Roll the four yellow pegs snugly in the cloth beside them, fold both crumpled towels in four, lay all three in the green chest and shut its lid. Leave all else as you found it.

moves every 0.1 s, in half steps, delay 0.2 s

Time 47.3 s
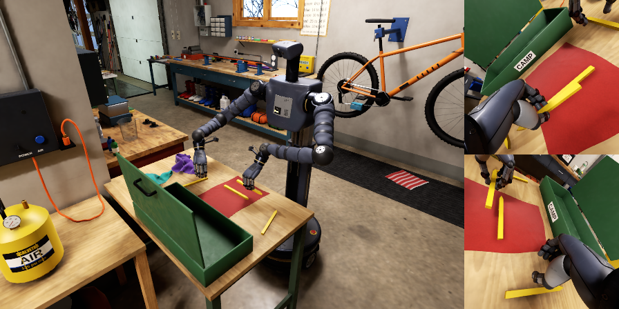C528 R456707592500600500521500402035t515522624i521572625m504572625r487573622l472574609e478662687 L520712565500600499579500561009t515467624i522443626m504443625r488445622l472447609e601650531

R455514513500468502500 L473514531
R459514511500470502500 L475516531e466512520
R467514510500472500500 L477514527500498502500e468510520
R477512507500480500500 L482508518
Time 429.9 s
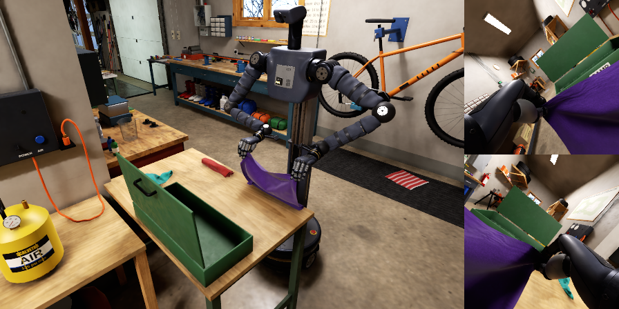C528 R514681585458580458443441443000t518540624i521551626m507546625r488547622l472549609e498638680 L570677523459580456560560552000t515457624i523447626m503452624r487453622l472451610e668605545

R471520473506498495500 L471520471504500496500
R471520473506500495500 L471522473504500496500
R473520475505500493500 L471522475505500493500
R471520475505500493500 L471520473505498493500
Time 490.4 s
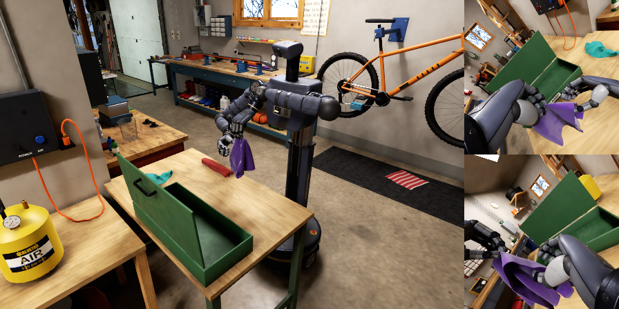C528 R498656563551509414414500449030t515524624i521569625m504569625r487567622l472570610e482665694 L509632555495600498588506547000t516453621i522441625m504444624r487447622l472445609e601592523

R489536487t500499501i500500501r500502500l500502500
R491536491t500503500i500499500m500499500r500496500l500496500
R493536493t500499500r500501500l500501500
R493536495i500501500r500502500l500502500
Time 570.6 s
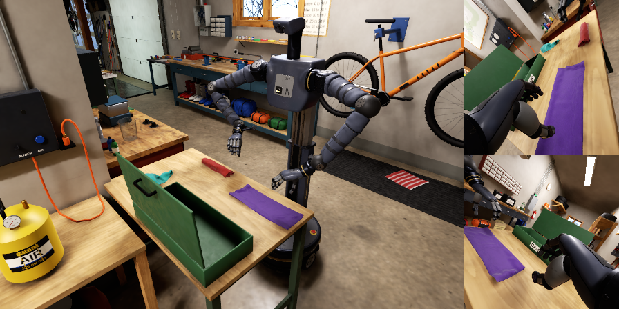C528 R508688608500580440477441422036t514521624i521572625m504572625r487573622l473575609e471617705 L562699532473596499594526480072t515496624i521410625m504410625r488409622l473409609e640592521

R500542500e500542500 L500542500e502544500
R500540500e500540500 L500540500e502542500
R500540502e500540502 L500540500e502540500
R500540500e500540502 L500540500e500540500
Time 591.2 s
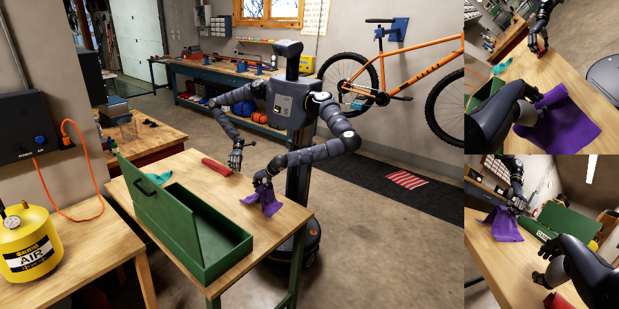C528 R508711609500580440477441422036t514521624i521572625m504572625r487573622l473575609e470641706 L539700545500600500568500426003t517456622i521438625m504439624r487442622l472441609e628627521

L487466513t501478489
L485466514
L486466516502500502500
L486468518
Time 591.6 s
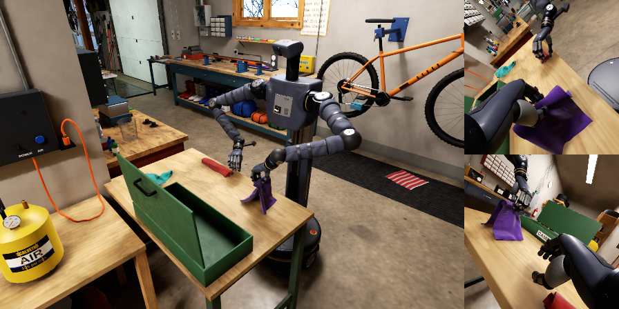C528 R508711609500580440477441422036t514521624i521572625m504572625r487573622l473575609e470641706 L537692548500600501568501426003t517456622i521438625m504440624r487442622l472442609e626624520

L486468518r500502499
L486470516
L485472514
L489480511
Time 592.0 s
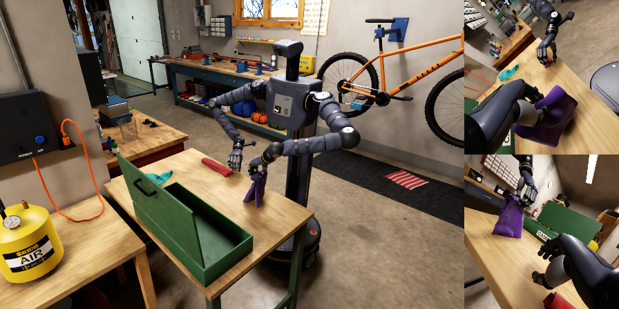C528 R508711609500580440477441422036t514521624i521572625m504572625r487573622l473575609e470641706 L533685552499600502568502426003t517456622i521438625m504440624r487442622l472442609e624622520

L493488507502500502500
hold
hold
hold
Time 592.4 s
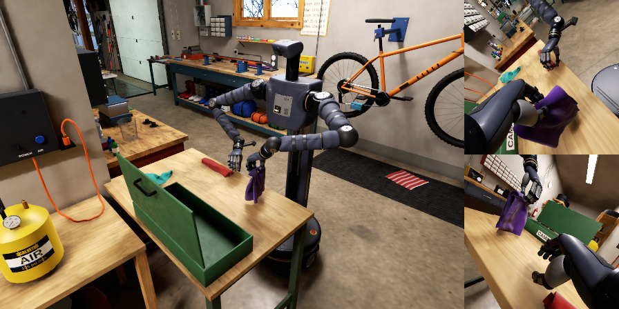C528 R508711609500580440477441422036t514521624i521572625m504572625r487573622l473575609e470641706 L531682554498600503568503426003t517456622i521438625m504440624r487442622l472442609e623621520

hold
hold
hold
hold
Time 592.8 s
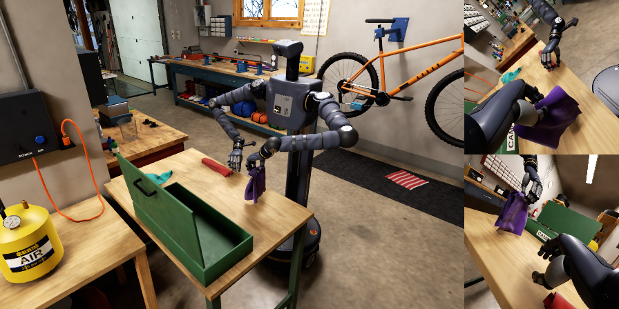C528 R508711609500580440477441422036t514521624i521572625m504572625r487573622l473575609e470641706 L531682554498600503568503426003t517456622i521438625m504440624r487442622l472442609e623621520

hold
hold
hold
hold
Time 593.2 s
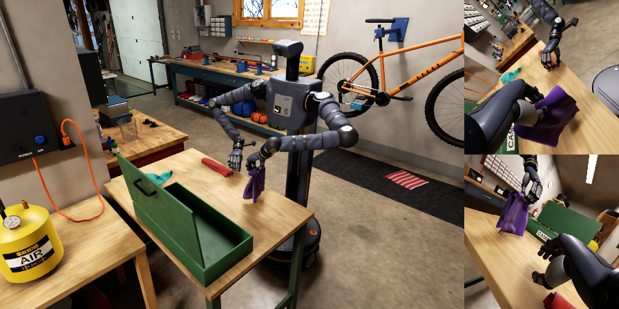C528 R508711609500580440477441422036t514521624i521572625m504572625r487573622l473575609e470641706 L531682554498600503568503426003t517456622i521438625m504440624r487442622l472442609e623621520

hold
hold
hold
hold
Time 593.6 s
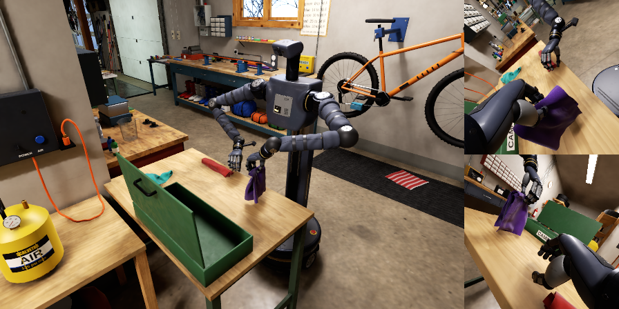C528 R508711609500580440477441422036t514521624i521572625m504572625r487573622l473575609e470641706 L531682554498600503568503426003t517456622i521438625m504440624r487442622l472442609e623621520

hold
hold
hold
hold
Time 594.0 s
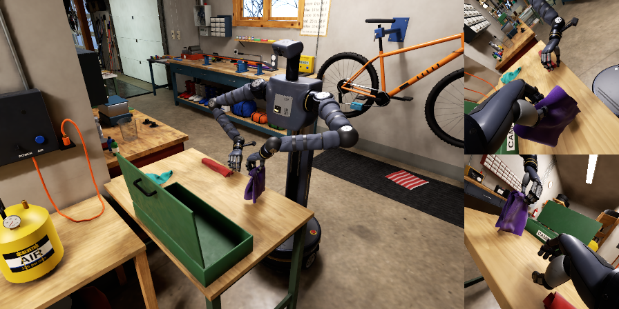C528 R508711609500580440477441422036t514521624i521572625m504572625r487573622l473575609e470641706 L531682554498600503568503426003t517456622i521438625m504440624r487442622l472442609e623621520

hold
hold
hold
hold
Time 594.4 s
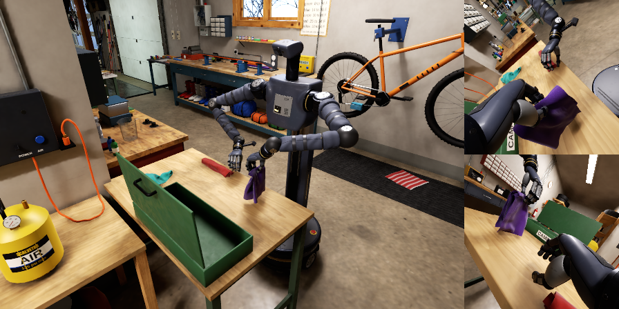C528 R508711609500580440477441422036t514521624i521572625m504572625r487573622l473575609e470641706 L531682554498600503568503426003t517456622i521438625m504440624r487442622l472442609e623621520

hold
hold
hold
hold
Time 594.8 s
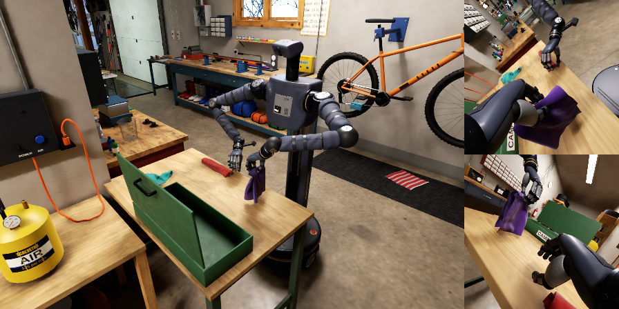C528 R508711609500580440477441422036t514521624i521572625m504572625r487573622l473575609e470641706 L531682554498600503568503426003t517456622i521438625m504440624r487442622l472442609e623621520

hold
hold
hold
hold
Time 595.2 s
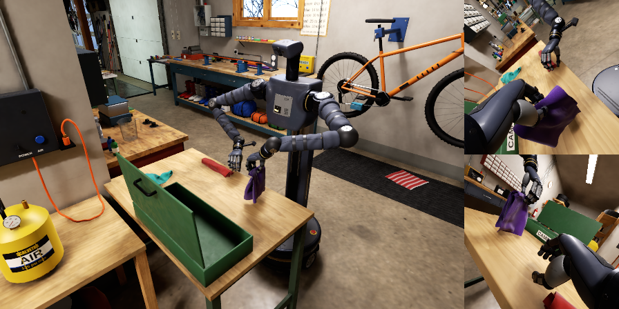C528 R508711609500580440477441422036t514521624i521572625m504572625r487573622l473575609e470641706 L531682554498600503568503426003t517456622i521438625m504440624r487442622l472442609e623621520

hold
L500504500
L500510498
L500520496502498502500
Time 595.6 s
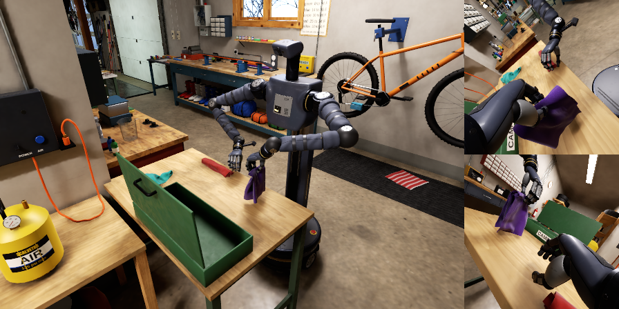C528 R508711609500580440477441422036t514521624i521572625m504572625r487573622l473575609e470641706 L531682554498600503568503426003t517456622i521438625m504440624r487442622l472442609e623621520

L499528494502498504500
L501530492503500506500
L503526490505500506500
L509520487505500506500
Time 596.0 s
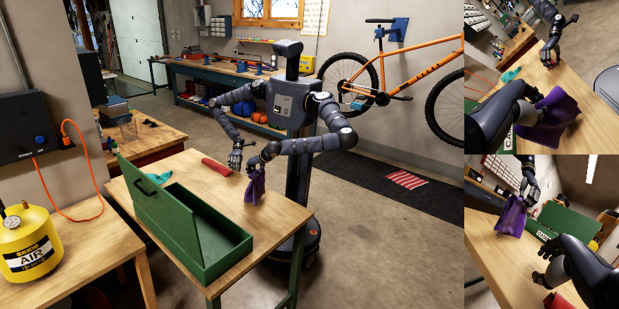C528 R508711609500580440477441422036t514521624i521572625m504572625r487573622l473575609e470641706 L531687552496600505568506427003t517456622i521438625m504440624r487442622l472442609e624624520

L515516488507500507500
L521512486507500507500
L526510481507500507500
L530508479509500507500
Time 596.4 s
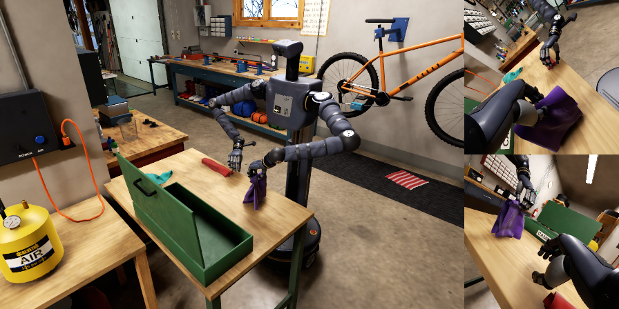C528 R508711609500580440477441422036t514521624i521572625m504572625r487573622l473575609e470641706 L534691549491599510567514427003t517456622i521437625m504440624r487442622l472442609e628627521

L532508476509500507500
L532510476509500507500
L530510479507500507500
L526512479507500507500
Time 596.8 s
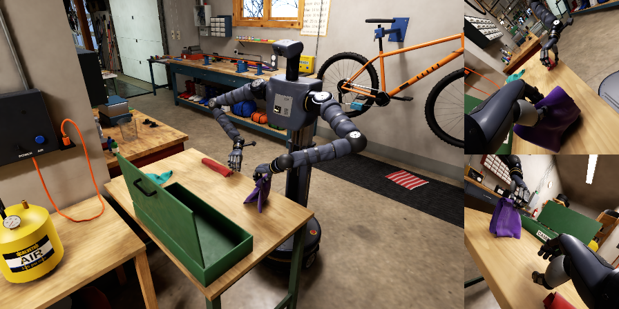C528 R508711609500580440477441422036t514521624i521572625m504572625r487573622l473575609e470641706 L540693545486598515567521429003t517456622i521437625m504440624r487442622l472442609e636629523

L524514479509500507500
L522518479509500507500
L522518479507500507500m501507498
L520520480507500507500
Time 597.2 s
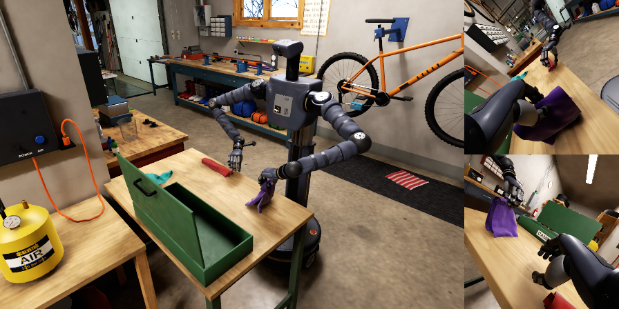C528 R508711609500580440477441422036t514521624i521572625m504572625r487573622l473575609e470641706 L545696541480596521565529430002t517456622i521437625m504439624r487442622l472442609e641631524

L520520482509500507500
L520522482509500505500i499518494
L520522480507500507500
L518522480507500507500
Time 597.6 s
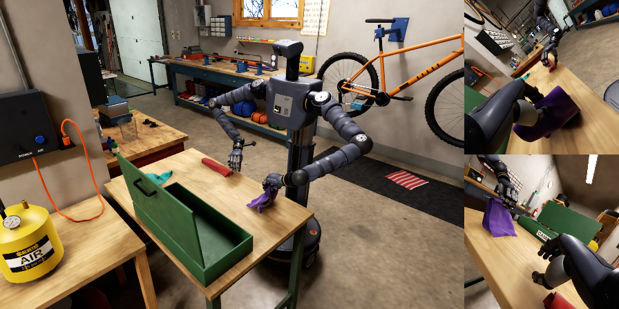C528 R508711609500580440477441422036t514521624i521572625m504572625r487573622l473575609e470641706 L550701536475593527563537432002t517456622i521437626m504440625r487442622l472442609e643634526

L520522482509500507500l500501500
L518522482509500507500m500507497r501502500
L518522480509500507500
L518522480507500507500
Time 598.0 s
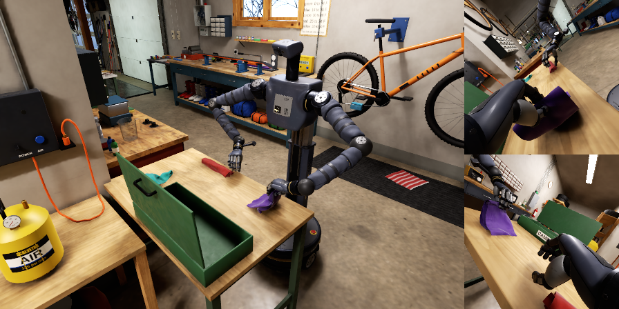C528 R508711609500580440477441422036t514521624i521572625m504572625r487573622l473575609e470641706 L554705533470590532561544434002t517456622i521438626m504440625r487443622l472442609e644638527

L520522480507500507500i500518493
L520522480509500507500
L518522480509500507500
L518524482507500507500t501478489
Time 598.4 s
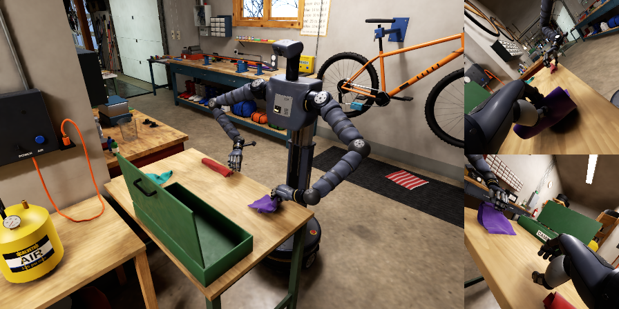C528 R508711609500580440477441422036t514521624i521572625m504572625r487573622l473575609e470641706 L558710528465586538558551437002t517456622i522438626m504440625r488443622l472442609e643642528

L516524482507500507500
L516524482509500507500
L516524482509500507500
L514526484507500505500
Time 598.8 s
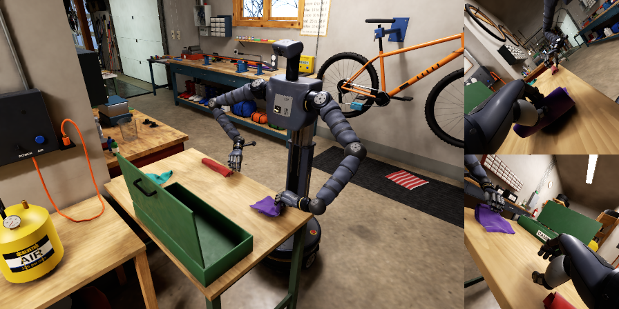C528 R508711609500580440477441422036t514521624i521572625m504572625r487573622l473575609e470641706 L561714525460581543555559441002t518456622i522438626m504440625r488443622l472443609e639647530

L513522487505500506500
L509516491504500504500
L506510495502500502500
hold
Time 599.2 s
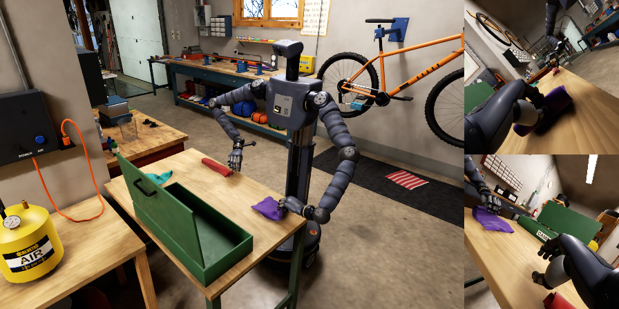C528 R508711609500580440477441422036t514521624i521572625m504572625r487573622l473575609e470641706 L564719522457577547553564444002t518456622i522438626m504440625r488443622l472443609e634651531

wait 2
Lt501481491i498517494r500501499l500499500
L502498498t499494497i499510497m500503499r500498499l500496500
L502496498t498510502i500501499m500497500r500493499l500493500
L502494498t497513503i500499500l500493500
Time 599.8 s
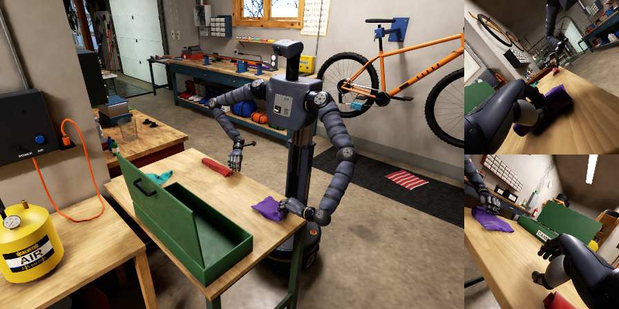C528 R508711609500580440477441422036t514521624i521572625m504572625r487573622l473575609e470641706 L564719521457577547553564444003t518456622i521438626m504440625r488442622l472441609e633652531

L502494498t498519502i500492500m500491500r500489500l501492500
L502494498t499511501i500495500m500496500r500496500l500496500
L504492496t500510500i500492500m500492501r500492500l500491500
L506492495t500502500i500497500m500497501r500498500l500496500
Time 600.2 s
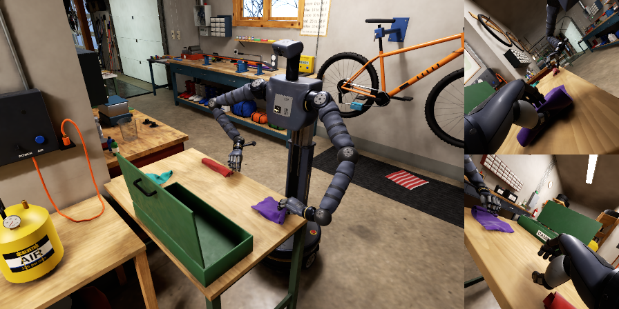C528 R508711609500580440477441422036t514521624i521572625m504572625r487573622l473575609e470641706 L565718521457577546553564444026t515474624i521433625m504433625r488432622l473432609e634651531

L506492495t500507500i500492500m500492500r500492500l500491500
L506494495t500502500i500497500m500497500r500497500l500497500
L505492493t500507500i500493500m500493500r500492500l500492500
L505490493t500503500i500498500m500497500r500497500l500497500
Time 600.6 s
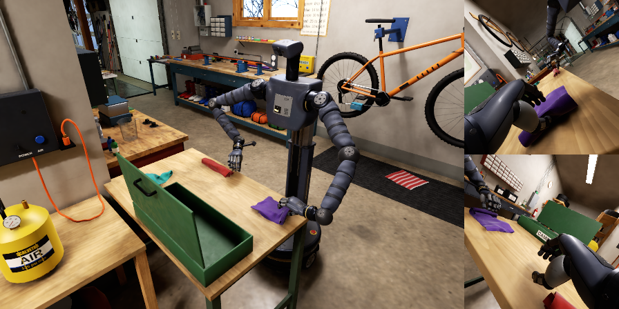C528 R508711609500580440477441422036t514521624i521572625m504572625r487573622l473575609e470641706 L566717520457577547553564444039t515480624i521426625m504426625r488426622l473424610e635650531

L507486493498500498500t500507500i500493500m500493500r500493500l500493500
L509482493496500496500r500496500
L509474491491500491500
L507464491486500485500e535450486
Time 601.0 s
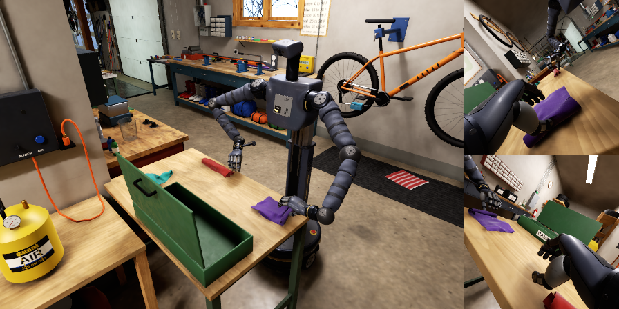C528 R508711609500580440477441422036t514521624i521572625m504572625r487573622l473575609e470641706 L567714518458578545554562443051t515486624i521420625m504420625r488419622l473417610e637648530

L505456493482500484500
L506454497480500482500
L502456500480500482500
L498462500484500486500
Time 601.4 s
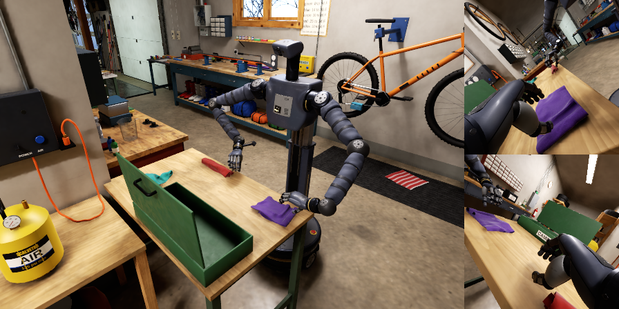C528 R508711609500580440477441422036t514521624i521572625m504572625r487573622l473575609e470641706 L569707516466587536559550437054t515487624i521419625m504419625r488418621l473416610e646637527

L498478500491500491500
hold
L500500500
hold
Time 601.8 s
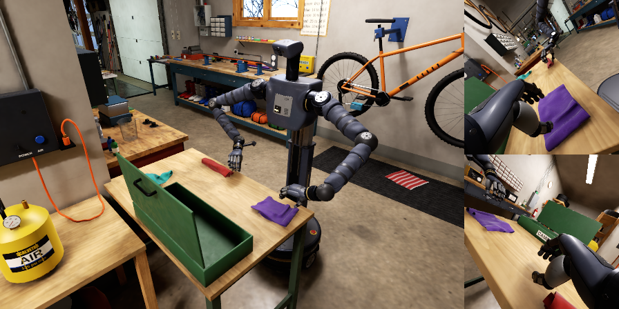C528 R508711609500580440477441422036t514521624i521572625m504572625r487573622l473575609e470641706 L569701516475593527563537432054t515487624i521419625m504419625r488418621l473416610e649631527

R500498500t501499500i500501500m500501500l500501500
R496492502502500500500
R488480503504500498500
R477462507506500497500
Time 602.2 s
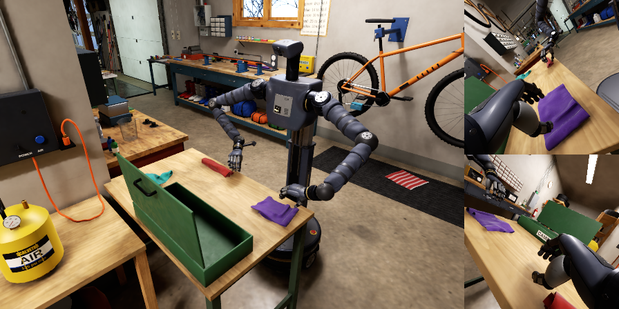C528 R508711609500580440477442422037t515521624i521573625m504573625r487573622l473575609e470640707 L569701516474593527563538432054t515487624i521419625m504419625r488418621l473416610e649631527

R467448510510502497500
R457444511512502497500
R453446513512502497500
R449458514512504497500e500442534
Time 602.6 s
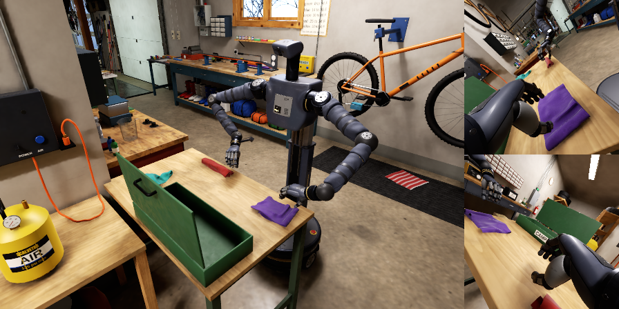C528 R501701611502584446475448419037t515521624i521573625m504573625r487573622l473575609e469631714 L569701516474593528563538432054t515487624i521419625m504419625r488418621l473416610e649631527

R445472514514508496500e503454526
R441482515514516496500e504466522
R439486515514524496500e506478517
R435490515514526498500e506484515
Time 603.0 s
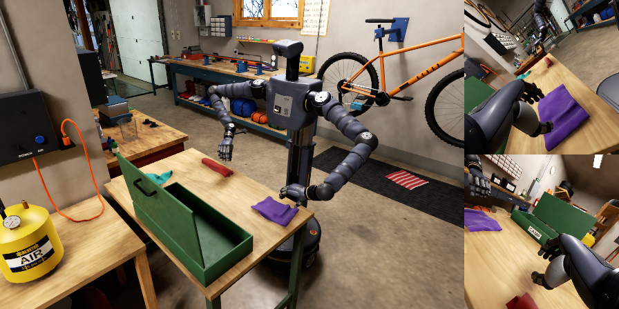C528 R489694614501589454468456416037t515521624i521573625m504573625r487573622l473575609e470621720 L569701516474593528563538432054t515487624i521419625m504419625r488418621l473416610e649631527

R431490516514526498500
R429492516514526498500
R427494516514526498500
R425496516516526498500
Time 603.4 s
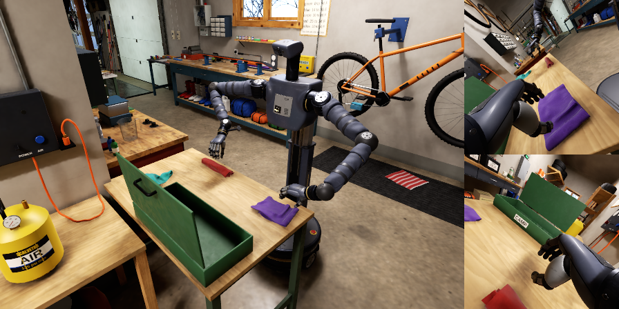C528 R474692618494593464451466420037t515521624i521573625m504573625r487573622l473575609e471617723 L569701516474593527563538432054t515487624i521419625m504419625r488418621l473416610e649631527

R425494514516528498500
R427496514514528498500
R427498514514526496500
R427500514512526497500
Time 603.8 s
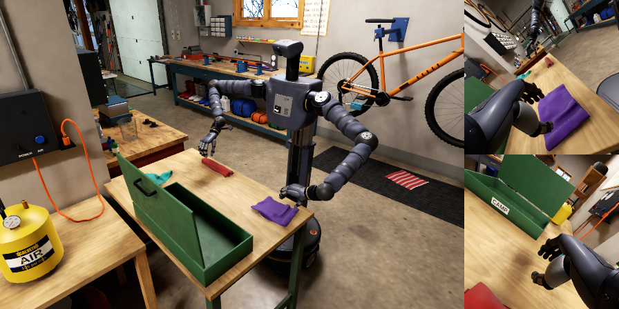C528 R460691621490596474437474427037t515521624i521573625m504573625r487573622l473575609e470613722 L569701516474593528563538432054t515487624i521419625m504419625r488418621l473416610e649631527

R429500514510526497500
R431506512510524497500
R429512512508524497500
R429518512508524497500
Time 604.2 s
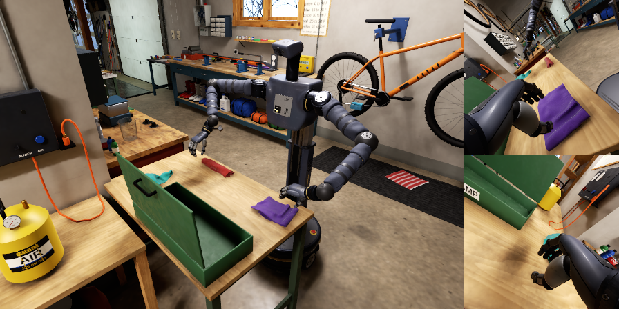C528 R444692624489598484423482438037t515521624i521573625m504573625r487573622l473575609e469612718 L569701516474593528563538432054t515487624i521419625m504419625r488418621l473416610e649631527

R431520514508526497500
R435520511508524497500
R443520508506520497500
R458516505504514498500
